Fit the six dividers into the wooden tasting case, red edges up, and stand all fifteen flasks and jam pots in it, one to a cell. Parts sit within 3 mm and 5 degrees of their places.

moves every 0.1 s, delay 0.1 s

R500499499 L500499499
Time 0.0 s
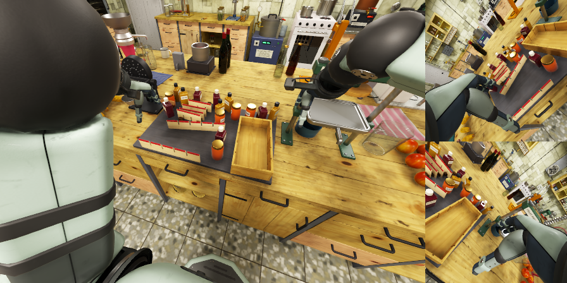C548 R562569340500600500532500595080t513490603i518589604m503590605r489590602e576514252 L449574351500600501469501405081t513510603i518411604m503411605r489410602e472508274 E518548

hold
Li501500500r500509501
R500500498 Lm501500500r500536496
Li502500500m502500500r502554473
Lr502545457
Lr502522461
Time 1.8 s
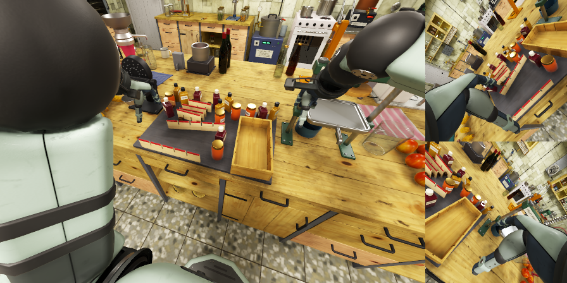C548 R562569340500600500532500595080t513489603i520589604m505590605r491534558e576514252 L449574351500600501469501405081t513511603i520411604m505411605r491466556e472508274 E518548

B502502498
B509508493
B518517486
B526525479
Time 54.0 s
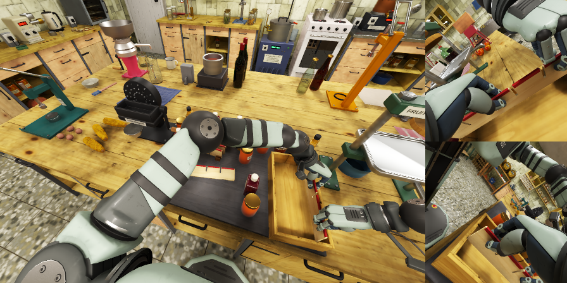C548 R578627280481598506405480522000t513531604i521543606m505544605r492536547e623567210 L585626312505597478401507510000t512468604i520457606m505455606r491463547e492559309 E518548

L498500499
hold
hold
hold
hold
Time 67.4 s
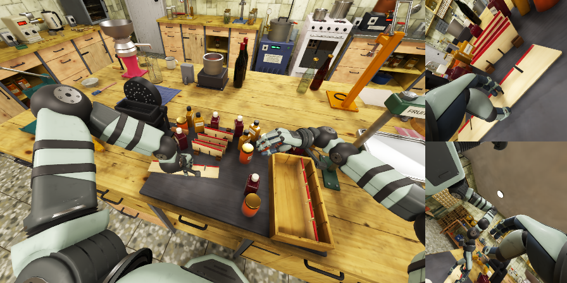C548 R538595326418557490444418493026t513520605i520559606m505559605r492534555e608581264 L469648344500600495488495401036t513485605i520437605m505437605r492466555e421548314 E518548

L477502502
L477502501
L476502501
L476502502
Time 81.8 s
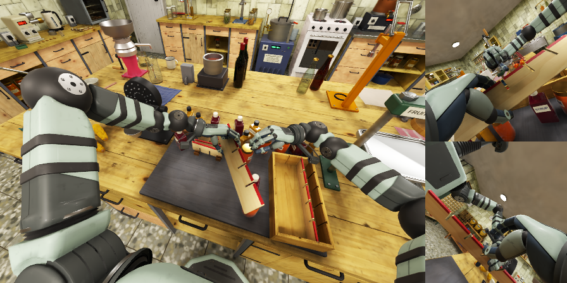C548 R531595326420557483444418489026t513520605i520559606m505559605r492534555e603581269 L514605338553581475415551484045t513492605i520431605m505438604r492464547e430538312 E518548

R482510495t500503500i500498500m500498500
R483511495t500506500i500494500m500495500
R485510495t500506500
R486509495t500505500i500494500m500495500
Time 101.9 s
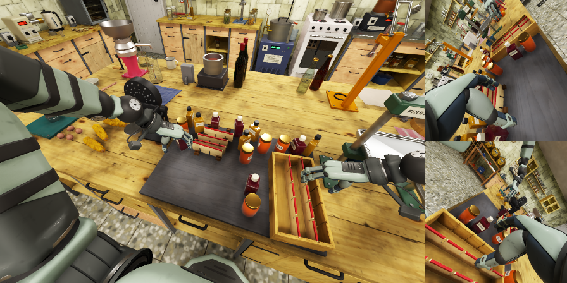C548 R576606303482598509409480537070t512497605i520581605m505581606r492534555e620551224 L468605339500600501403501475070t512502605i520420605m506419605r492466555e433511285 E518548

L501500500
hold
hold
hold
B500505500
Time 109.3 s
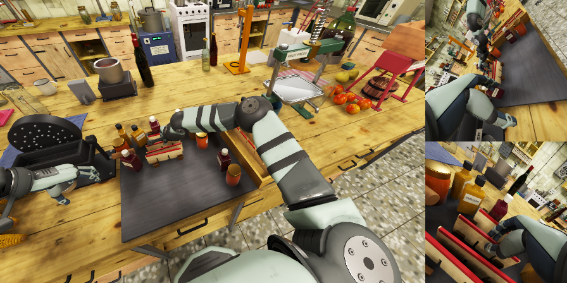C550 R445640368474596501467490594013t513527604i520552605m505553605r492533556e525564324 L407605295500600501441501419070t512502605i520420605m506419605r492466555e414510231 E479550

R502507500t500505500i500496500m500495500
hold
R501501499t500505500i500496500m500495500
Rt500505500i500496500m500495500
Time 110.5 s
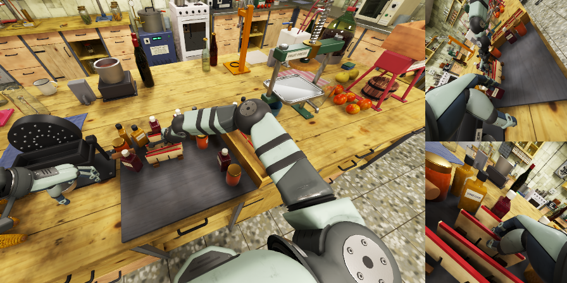C550 R445641368474596501467490594000t513534604i520546605m505546605r492533553e525565324 L407605295500600501441501419070t512502605i520420605m506419605r492466555e414510231 E479550

Rr500500498
Rr500500498
R502499500
R503499500r500500498
hold
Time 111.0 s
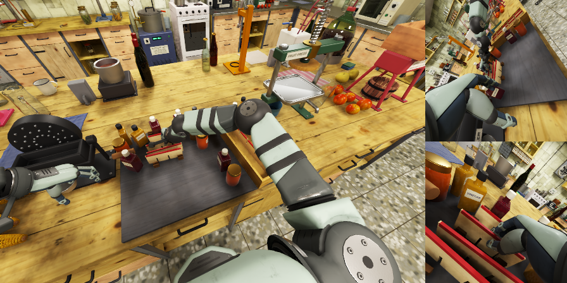C550 R445641368474596501467490594000t513534604i520546605m505546605r492533550e525565324 L407605295500600501441501419070t512502605i520420605m506419605r492466555e414510231 E479550

hold
Rr500501498
hold
R501495499t501509497m500495498
R502487499r500501499
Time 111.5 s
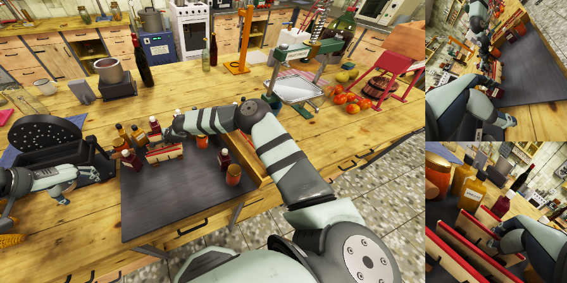C550 R445641368474596501467490594000t513534604i520546605m505546605r492534548e525565324 L407605295500600501441501419070t512502605i520420605m506419605r492466555e414510231 E479550

R503475500t501508497i499496498e505489500
R503462500m500496498r500501499e506483499
R508455500t501507498r500501500
R518454502i499497499
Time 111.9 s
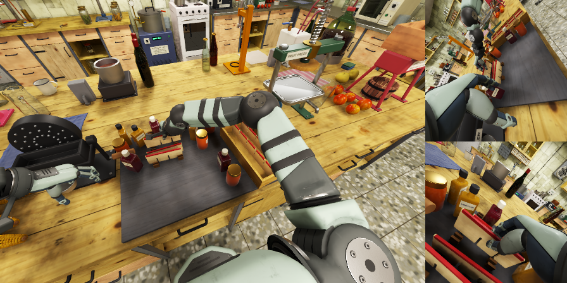C550 R447626368473596501467490594000t513533604i520546605m505546605r492536547e529557323 L407605295500600501441501419070t512502605i520420605m506419605r492466555e414510231 E479550

R530459504500499500500t500507498m500497499
R540467506r500500501
R546476508500499500500
R550484508500498500500
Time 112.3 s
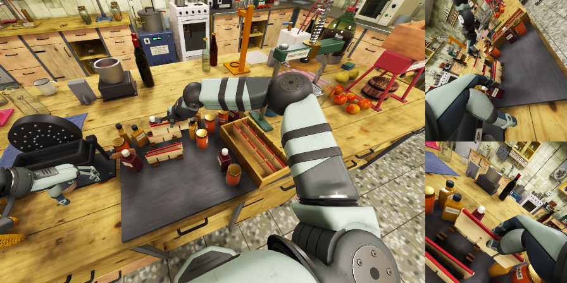C550 R462611371473596501466490593000t513533605i519546605m505546605r492536548e545547323 L407605295500600501441501419070t512502605i520420605m506419605r492466555e414510231 E479550

R552490508e548501498
R552494509500499500500
R552498509499499500500
R552501508499498500500
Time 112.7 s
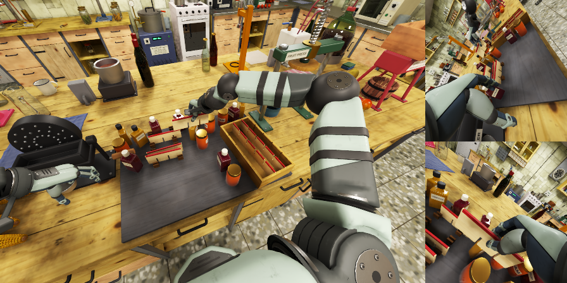C550 R485609374473596499464490593000t513533605i519546605m505546605r492536548e566548320 L407605295500600501441501419070t512502605i520420605m506419605r492466555e413510231 E479550

R552503508500498500500
R551504508
R551506508500499500500
R551508508500499500500
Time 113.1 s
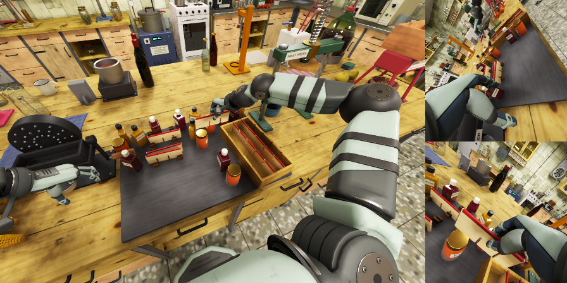C550 R507611378473596499462490592000t513533605i519546605m505546605r492536548e584552314 L407605295500600501441501419070t512502605i520420605m506419605r492466555e413510231 E479550

R551510508500499500500e529518486
R550511508500498500500
R547513508
R542513507500499500500
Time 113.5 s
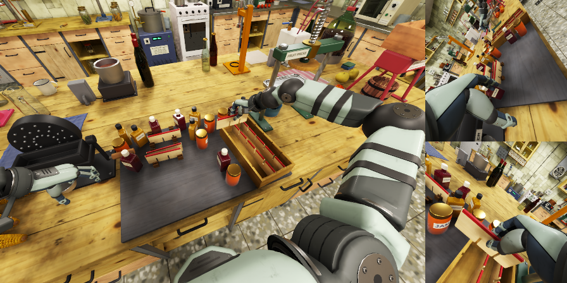C550 R531617382473596498459491591000t513533605i519546605m505546605r492536548e595559307 L407604295500600501441501419070t512502605i520420605m506419605r492466555e413510231 E479550

R531513505
R518511502
R508508500
R502503499
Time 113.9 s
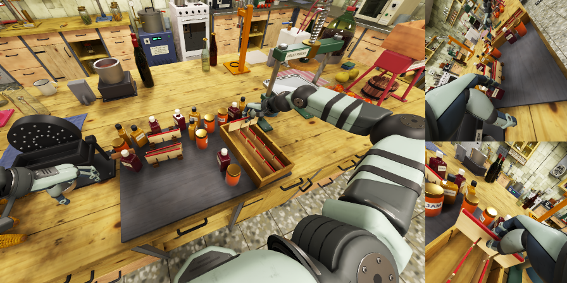C550 R539622383472596497459491591000t513533605i519546605m505546605r492536548e599562305 L407605296500600501441501419070t512502605i520420605m506419605r492466555e413510231 E479550

hold
hold
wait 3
R498498499
R497498499
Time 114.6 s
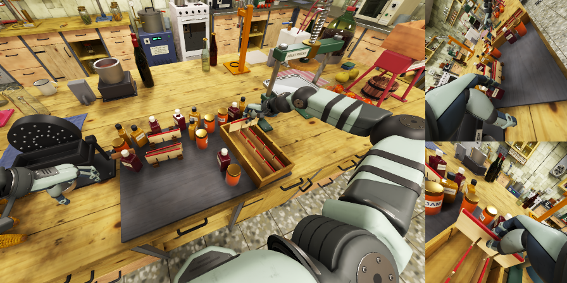C550 R538622383472596497459491591000t513533605i519546605m505546605r492536548e599562305 L407605295500600501441501419070t512502605i520420605m506419605r492466555e413510231 E479550

hold
hold
hold
R500501498500499499500
R499503498500497498500
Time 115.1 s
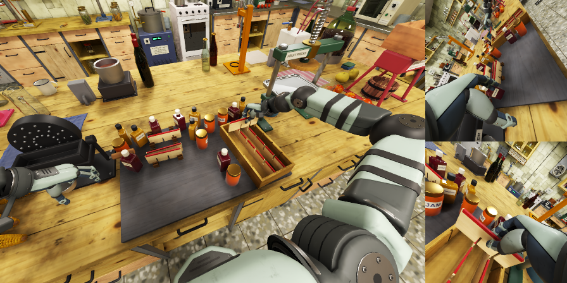C550 R538622383473596497458491590000t513533605i519546605m505546605r492536548e598562305 L407605296500600501441501419070t512502605i520420605m506419605r492466555e413510231 E479550

R498504498501496497500
R498504498501497498500
R499505498500499499500
R500505499
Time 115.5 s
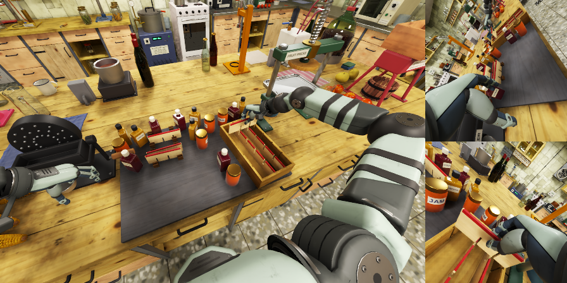C550 R538624383476597497455492589000t513533605i519546605m505546605r492536548e598562306 L407605295500600501441501419070t512502605i520420605m506419605r492466555e413510231 E479550

R500504499
R500504499t500506498i500497499m500496498
hold
hold
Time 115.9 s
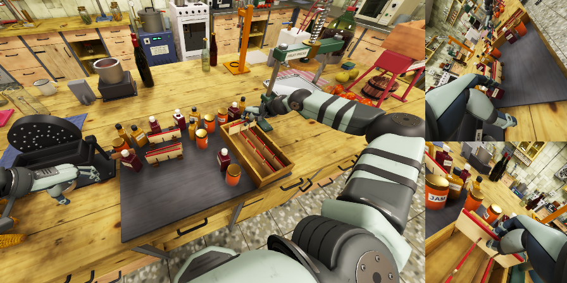C550 R538627383476597497455492589000t513533605i520546605m506546605r492536548e597562307 L407605295500600501441501419070t512502605i520420605m506419605r492466555e413510231 E479550

hold
R500503499t501508498i499496499m499495498
R500508499t501511496i499495498m499494497
R500512499r500500499
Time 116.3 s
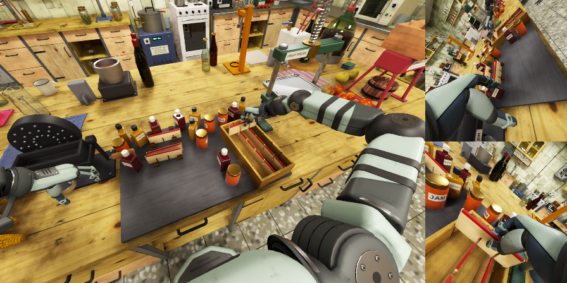C550 R538628383476597497455492589000t513533605i520546605m506545605r492536548e597563307 L407605296500600501441501419070t512502605i520420605m506419605r492466555e413510231 E479550

R500513499t501512496i499495498
R500514499m499494497
R499514499
R499513498
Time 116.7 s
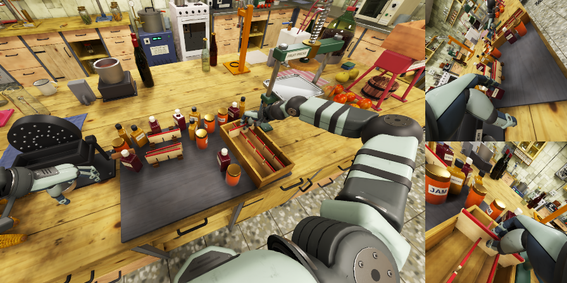C550 R538634383476597497455492589000t513534605i520546605m505545605r492536547e596565308 L407605295500600501441501419070t512502605i520420605m506419605r492466555e413510231 E479550

R500513498t501508497i499496499m500495498
R500511499500499500500t500503499i500499499m500498499
R500507499t500499500i500501500m500501500
R500503499
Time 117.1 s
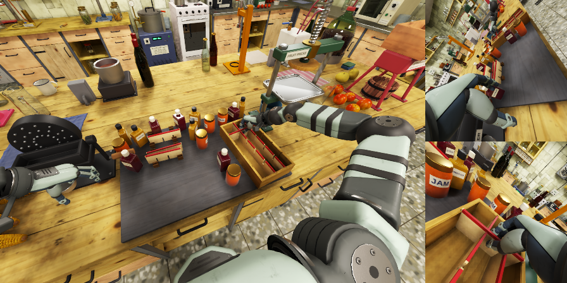C550 R538640383476597496454492588001t513533605i520547605m505546605r492536547e595566309 L407605295500600501441501419070t512502605i520420605m506419605r492466555e413510231 E479550

Rt500499500i500501500m500501500
Rt500499500i500501500m500501500
Rt500497500i500503500m500503500
Rt500494500i500505500m500505500r500500502
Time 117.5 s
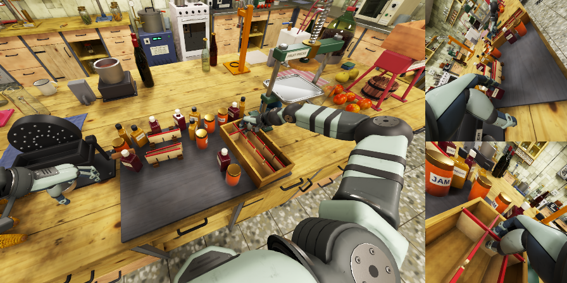C550 R538640383476597496454492588004t513531605i520548605m505547605r492536547e595566309 L407605296500600501441501419070t512502605i520420605m506419605r492466555e413510231 E479550

Rt500495500r500499504
Ri500502500r500497506
Rr500498508
Rr499500507
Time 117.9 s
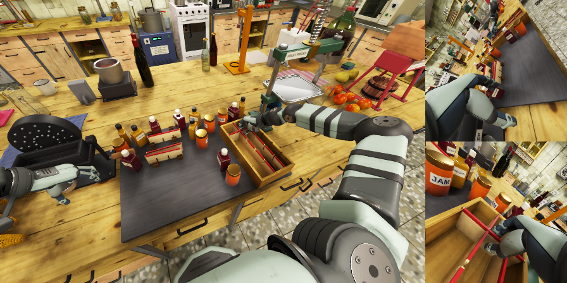C550 R538640383476597497454492588013t513526605i520552605m505552605r492534552e595566309 L407605296500600501441501419070t512502605i520420605m506419605r492466555e413510231 E479550

Rr499501507
R499498499
R500490499
R499482499r500500502
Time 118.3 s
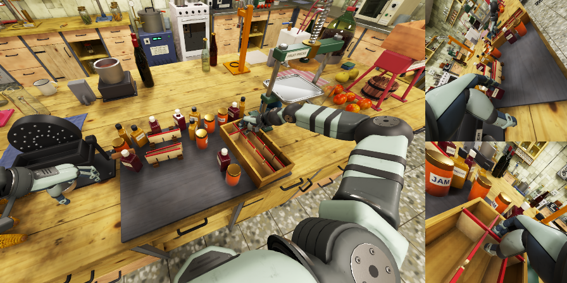C550 R538639383476597496454492588013t513526605i520552605m505552605r491534559e596566309 L407605296500600501441501419070t512502605i520420605m506419605r492466555e413510231 E479550

R498476498r501500497
R493474498m500501500r501500496
R480476498501501499500e493493505
R466479498501502498500
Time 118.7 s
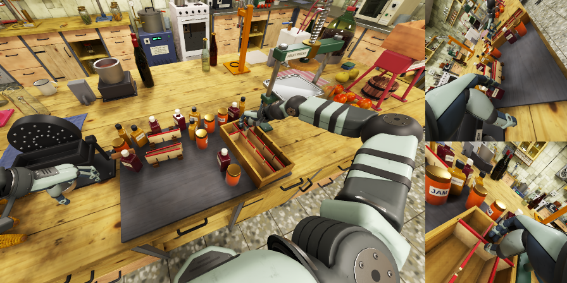C550 R535629383476597497454492589013t513526605i520552605m505552605r492534557e595562309 L407604296500600501441501419070t512502605i520420605m506419605r492466555e413510231 E479550

R456482497501502497500
R450482497502502496500
R447484496502503496500
R447487496502503497500
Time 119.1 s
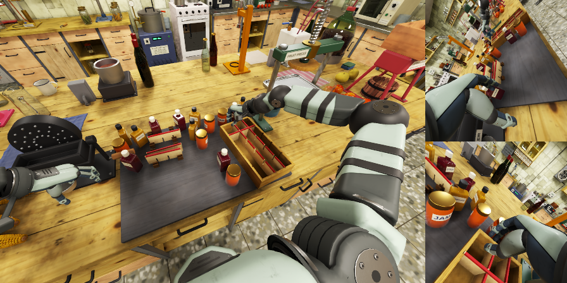C550 R516622383481598500457492590014t513526605i520552605m505553605r492534556e583555316 L407605295500600501441501419070t512502605i520420605m506419605r492466555e413510231 E479550

R447489497502503497500
R447490497502503497500
R447492497502502497500e448493512
R447493497502502497500e446496509
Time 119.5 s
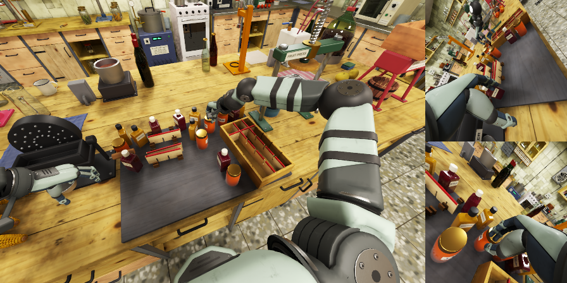C550 R493617382486599503461491591014t513526605i520552605m505553605r492534556e562550322 L407605295500600501441501419070t512502605i520420605m506419605r492466555e413511231 E479550

R447495496502503497500e442498506
R446497496502503497500
R447501497502503496500
R447503497502502497500
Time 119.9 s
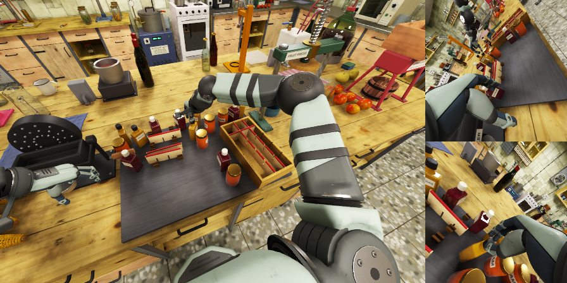C550 R466616382492599507465491593014t513526605i520552605m505553605r492534556e536549323 L407605295500600501441501419070t512502605i520420605m506419605r492466555e414510231 E479550

R449509497502502497500
R453516497502503497500
R463525497502502498500
R476530498502501499500
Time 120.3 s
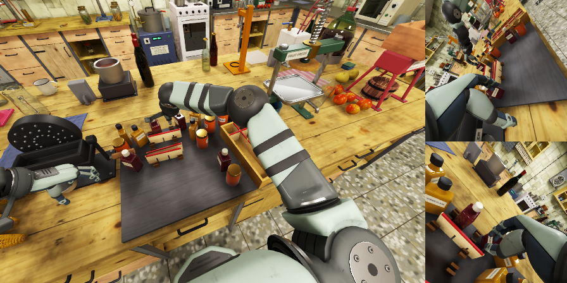C550 R448621381496600509467491594014t513526605i520552605m505553605r492534556e511558316 L407605295500600501441501419070t512502605i520420605m506419605r492466555e414510231 E479550

R490527499
R499519500
R502509500
hold
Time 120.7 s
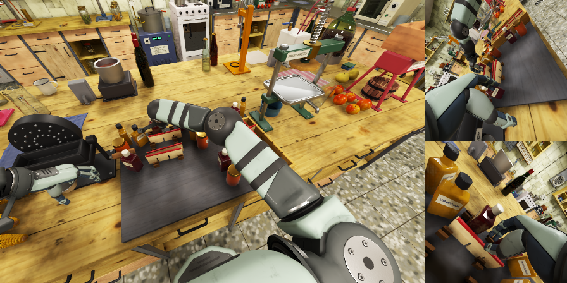C550 R443632381497599510468490594014t513526605i520552605m505553605r492534556e506565315 L407605295500600501441501419070t512502605i520420605m506419605r492466555e414510231 E479550

hold
hold
hold
R503500499
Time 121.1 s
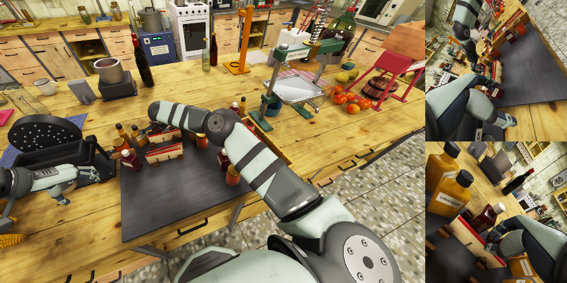C550 R443632381497599510468490594014t513526605i520552605m505553605r492534556e506565315 L407605295500600501441501419070t512502605i520420605m506419605r492466555e414510231 E479550

R504500499
R504499499
hold
hold
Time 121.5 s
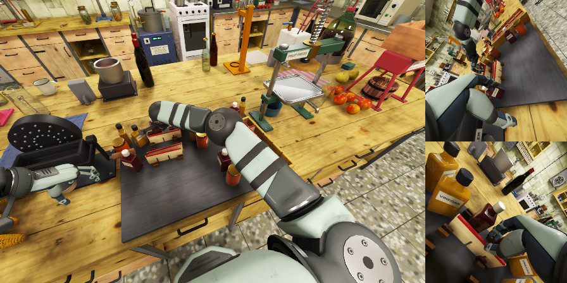C550 R444632381497599510468489594014t513526605i520552605m505553605r492534556e507565315 L407605295500600501441501419070t512502605i520420605m506419605r492466555e414510231 E479550

R502505498
R502510498
R502512499
R502512499
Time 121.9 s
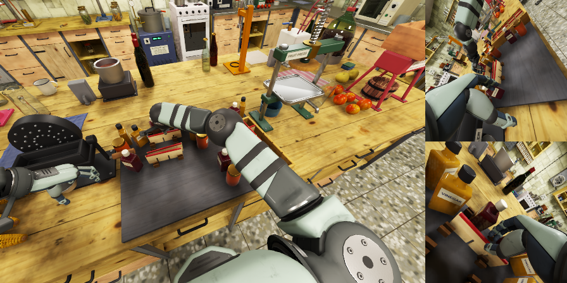C550 R444635381497599510468489594014t513526605i520552605m505553605r492534556e507567315 L407605295500600501441501419070t512502605i520420605m506419605r492466555e414510231 E479550

R502512499
R502509499t500503500m500498500
R502506499t500506500i500496501m500495500
R502503499t500506500m500495500
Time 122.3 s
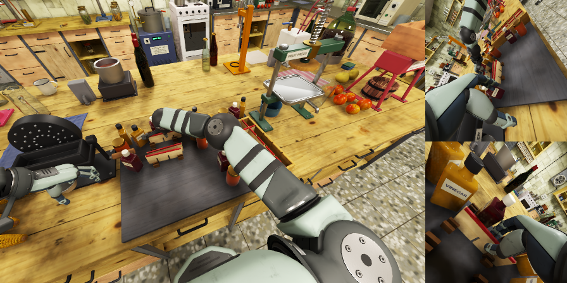C550 R444640381497599510468490594012t513527605i520552605m505552605r492534556e506570315 L407605295500600501441501419070t512502605i520420605m506419605r492466555e414510231 E479550

R502501499t500506500i500495500m500494500
Rt500506500i500493500m500494500
Ri500493499m500494499
Rt500504499i499497499m500499499
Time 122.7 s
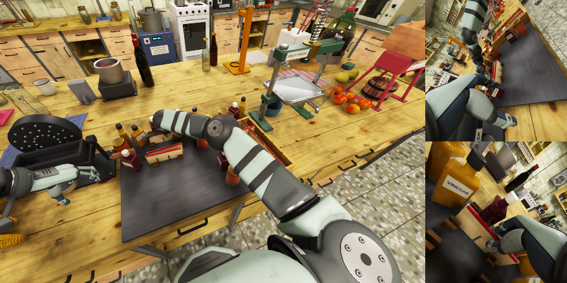C550 R444641381497599510468489594001t513533606i521547607m505546606r492534556e506570315 L407605295500600501441501419070t512502605i520420605m506419605r492466555e414510231 E479550

Rt501509496i498497497m500498497r500500498
Rt502515494i499498498m500497498
Ri499497497m500495497r500500497
Ri499494497m500494497
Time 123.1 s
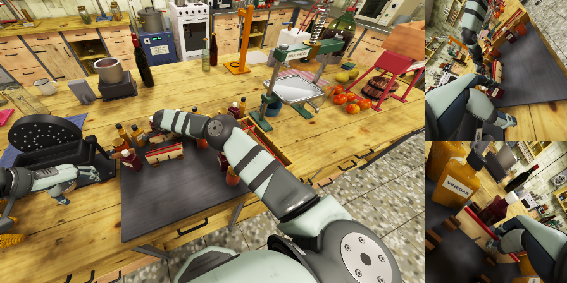C550 R444641381497599510468490594000t513534605i520546606m505547605r492534554e506570315 L407605295500600501441501419070t512502605i520420605m506419605r492466555e414510231 E479550

Rm499493497r500500498
Rt501512496i499493498r500500498
R502497499
R502490499t501510496i499494498m500495498r500500498
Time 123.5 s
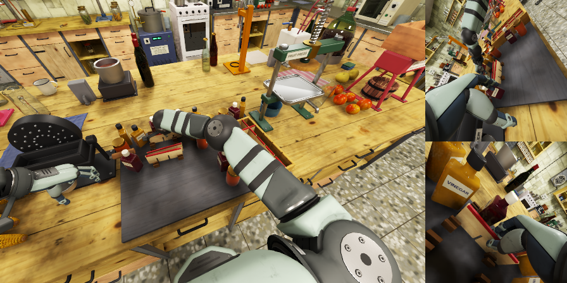C550 R444641381497599510467489594000t513534605i520546606m505546605r492534552e506570315 L407605295500600501441501419070t512502605i520420605m506419605r492466555e414510231 E479550

R502481499r500500498
R502467499t501510496i498495498r500500498
R502455499t501509497m500496498r500500498e503479499
R504448498i499496499r500501498
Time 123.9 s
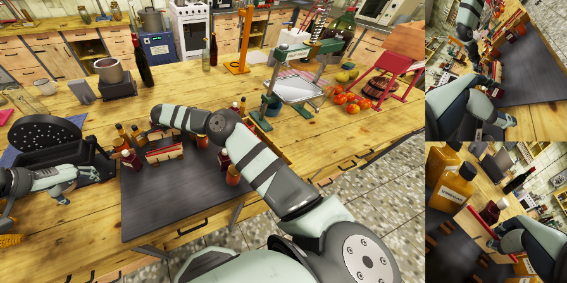C550 R444630381497599510468489594000t513534605i520546605m506546605r492534549e508562315 L407605295500600501441501419070t512502605i520420605m506419605r492466555e414510231 E479550

R509447498
R521452497500499500500m499496499
R534460496
R545471495500499500500
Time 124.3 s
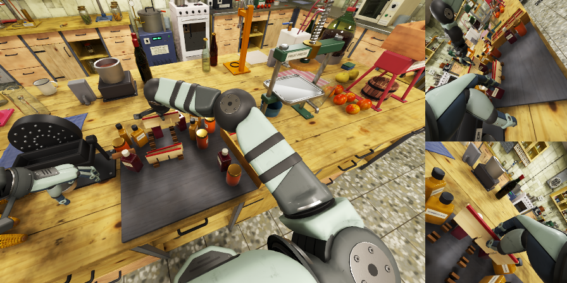C550 R450609380497599510467489594000t513533605i520546606m506546606r492535548e519548317 L407605295500600501441501419070t512502605i520420605m506419605r492466555e414510231 E479550

R552481494499498500500t501508497
R554490493499498500500r499500501
R555495493500498500500e557494505
R555500493500498500500e556499502
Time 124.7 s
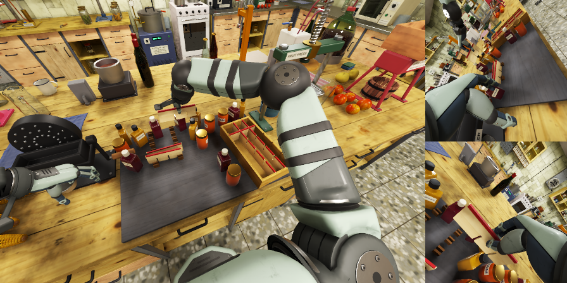C550 R472602378497599510465489593000t513533605i520546606m505546606r491535548e544540319 L407605295500600501441501419070t512502605i520420605m506419605r492466555e414510231 E479550

R555504493500498500500e554503499
R554506493500498500500e553507496
R554508493499498500500
R554510493499498499500
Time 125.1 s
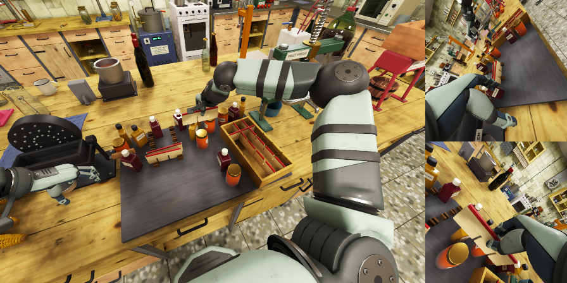C550 R495604375496599510462489592000t513533605i520546606m505546606r491535549e569543317 L407605295500600501441501419070t512502605i520420605m506419605r492466555e413510231 E479550

R553511493500498499500
R552512494500498500500
R552514494
R552516493500498500500
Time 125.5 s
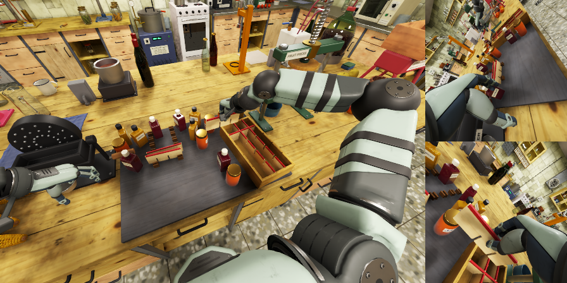C550 R518610372496599509459490591000t513533605i520546606m505546606r491535549e590550309 L407605295500600501441501419070t512502605i520420605m506419605r492466555e413510231 E479550

R551516494
R546517494500499500500
R540517495500499500500
R527515496499499499500
